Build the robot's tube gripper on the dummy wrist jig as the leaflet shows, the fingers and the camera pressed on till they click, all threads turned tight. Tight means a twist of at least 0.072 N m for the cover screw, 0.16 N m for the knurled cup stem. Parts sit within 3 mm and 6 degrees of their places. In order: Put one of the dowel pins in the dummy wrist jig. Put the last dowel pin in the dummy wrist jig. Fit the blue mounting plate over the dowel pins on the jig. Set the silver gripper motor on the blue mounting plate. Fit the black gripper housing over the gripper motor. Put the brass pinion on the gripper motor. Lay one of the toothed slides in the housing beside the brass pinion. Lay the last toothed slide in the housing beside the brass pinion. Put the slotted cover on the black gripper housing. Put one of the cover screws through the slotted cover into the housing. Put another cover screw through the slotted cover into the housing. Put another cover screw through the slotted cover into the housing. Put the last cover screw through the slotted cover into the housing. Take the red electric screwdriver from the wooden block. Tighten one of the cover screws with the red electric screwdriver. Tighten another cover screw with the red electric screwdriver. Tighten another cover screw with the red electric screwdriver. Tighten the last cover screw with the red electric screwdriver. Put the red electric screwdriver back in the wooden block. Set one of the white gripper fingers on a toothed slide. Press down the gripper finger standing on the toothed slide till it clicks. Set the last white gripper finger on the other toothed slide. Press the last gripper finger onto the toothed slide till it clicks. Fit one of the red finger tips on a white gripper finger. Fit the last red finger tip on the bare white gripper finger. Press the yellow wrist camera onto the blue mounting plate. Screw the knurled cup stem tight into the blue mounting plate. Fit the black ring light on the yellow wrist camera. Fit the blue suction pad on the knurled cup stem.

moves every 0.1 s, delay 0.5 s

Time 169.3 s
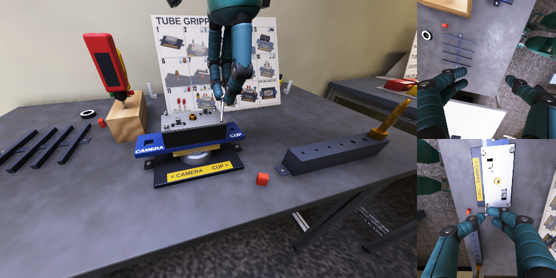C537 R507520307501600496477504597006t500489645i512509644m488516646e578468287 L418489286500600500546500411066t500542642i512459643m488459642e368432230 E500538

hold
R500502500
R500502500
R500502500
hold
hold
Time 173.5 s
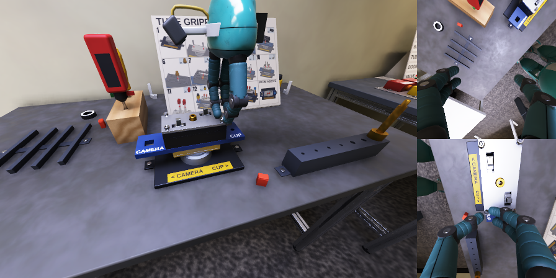C537 R507529307501600497477503597011t500487645i512512645m488517646e578472287 L425485300500600500578500437095t500559646i512446647m488447647e377426243 E500538

R517464495 L516510530501473500500t500495499i500508499m500507499
R531461491 L510511518501483500500t500500499i500501500m500501500
R542464487500500500500 L505513509501492500500t500496500
R549467485 L502508503t500497500
R552471485
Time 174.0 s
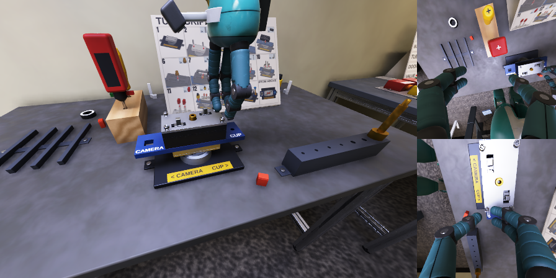C537 R508525307501600497477503597016t500483645i512515646m488516646e579470287 L441485327500600499600500503074t500548646i512457647m488458647e399422266 E500538

R554474484
R555477484500500500500
R556480483
R556482483e541484455
R556484483
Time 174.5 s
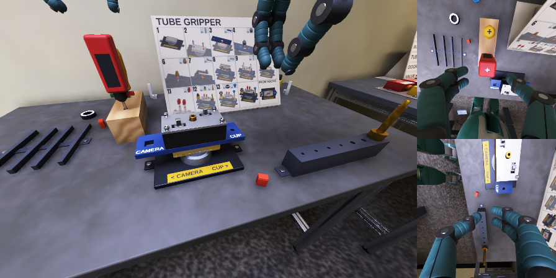C537 R526505302501600498477502597017t500482646i512516646m488516646e596460280 L446491336500600500595500532067t500544646i512460647m488460647e407425273 E500538

R554486484
R547490486
R538495489500500500500
R527501492
R518505495
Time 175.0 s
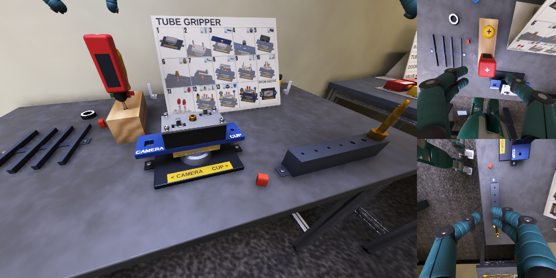C537 R556493292500600499477501597017t500482646i512516646m488516646e621452258 L446491336500600501595500531066t500542645i512459647m488459647e407425272 E500538

R509504498500500499500 L500500501
hold
hold
hold
L500508498
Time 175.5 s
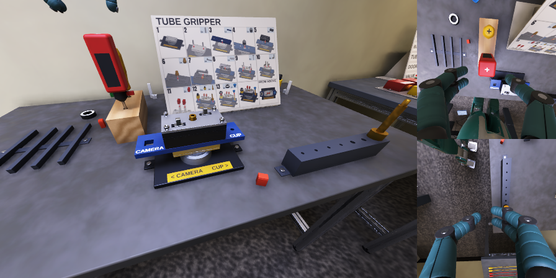C537 R580489285500600500477500597017t500482646i512516646m488516646e633446235 L446491336500600501595500531066t500542645i512459647m488459647e407425273 E500538

L500518497500501500500
L500528498
L500533500500501500500
L501537500
L500538500e501512507
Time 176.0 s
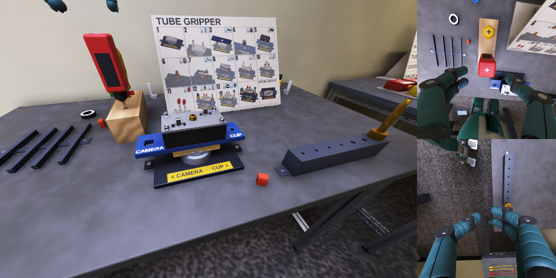C537 R582490285501600500477500597017t500482646i512516646m488516646e633446232 L446491337500600501595500531066t500542645i512459647m488459647e407425273 E500538

L500536500
L500532500
L499525500
L500517500
L500509500
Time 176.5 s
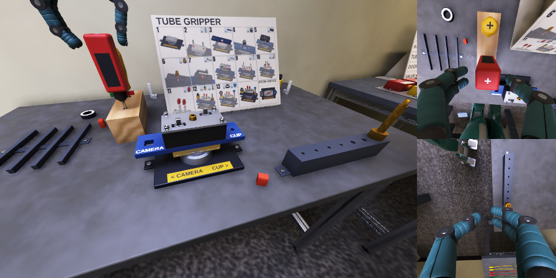C537 R582490285501600500477501597017t500482646i512516646m488516646e633446232 L446506336500600500596500530066t500542645i512459647m488459647e406431275 E500538

hold
hold
hold
L501499499t500492500i500508500m500508500
L501498499t500488500i500512500m500512500
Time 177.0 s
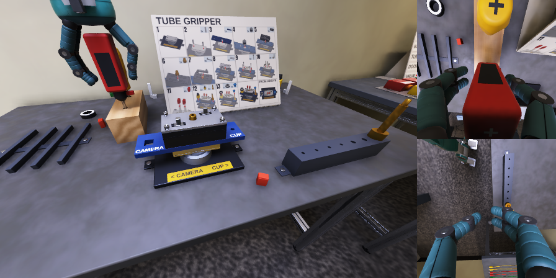C537 R582489285501600500477500597017t500482646i512516646m488516646e633445232 L446522336500600500596500530066t500542645i512459647m488459647e406437278 E500538

Lt500488500i500512500m500512500
Lt500488500i500512500m500512500
Lt500496499i500504499m500504499
Lt500487496i500510497m500510497
Lt500476491i500518494m500518494
Lt500469487i500523492m500523492
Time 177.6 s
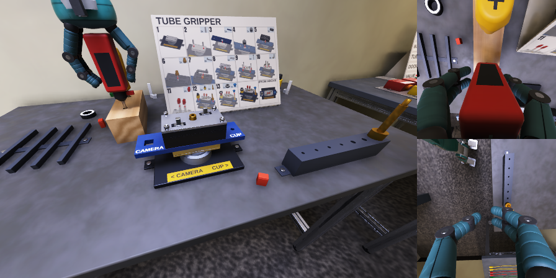C537 R582489285501600500477501597017t500482646i512516646m488516646e633445232 L447522335500600501596500530050t500534646i512467647m488467647e406437278 E500538

hold
Lt500470487i500525492m500525492
hold
hold
hold
hold
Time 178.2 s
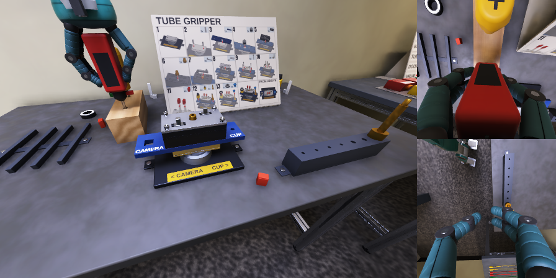C537 R582489285501600500477501597017t500482646i512516646m488516646e633445232 L447522335500600500596500530036t500526645i512473646m488473646e406437278 E500538

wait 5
L501499500
L501496500
L500492500
L500487500
L500484500
L500479500
L501476499
L501475499
L500475500500501500500
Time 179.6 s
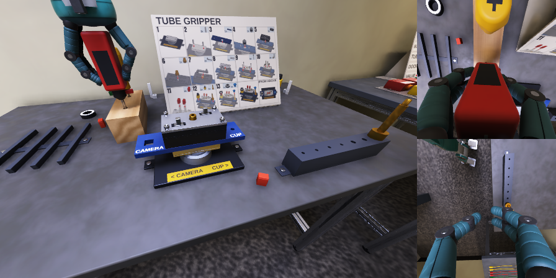C537 R582489285501600500477501597017t500482646i512516646m488516646e633445232 L447521335500600500596500530036t500526645i512474646m488473646e406436278 E500538

L500477500
L500481500
L500489500
hold
hold
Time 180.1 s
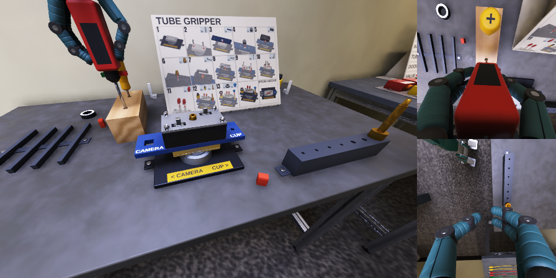C537 R582489285501600500477500597017t500482646i512516646m488516646e633445232 L447510335500600501596500530036t500526645i512474646m488473646e406432275 E500538

hold
L504490496500505500500e503493498
L510482490500512500500e503488495
L520478481500522500500
L529481472500531501500
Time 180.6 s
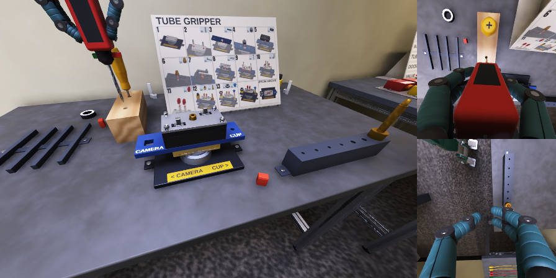C537 R582489285501600500477501597017t500482646i512516646m488516646e633445232 L447502335500600500596500529036t500526645i512474646m488473646e405429274 E500538

L537483464500539501500
L543485458500544500500
L545491456500546500500e510490499
L544495458500545500500e515491502
L537501465499539500500
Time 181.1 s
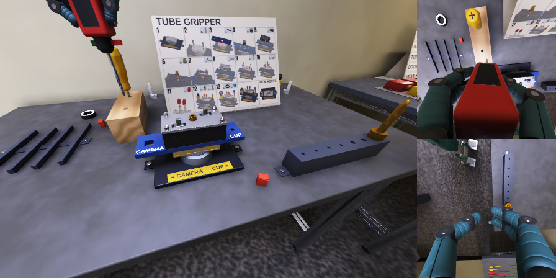C537 R582490285501600500477501597017t500482646i512516646m488516646e633446232 L453495329500600500600500504036t500526645i512474646m488473646e406425272 E500538

L527505474499532500500
L516511484499520500500
L507513492500508500500
L502509497500502500500
hold
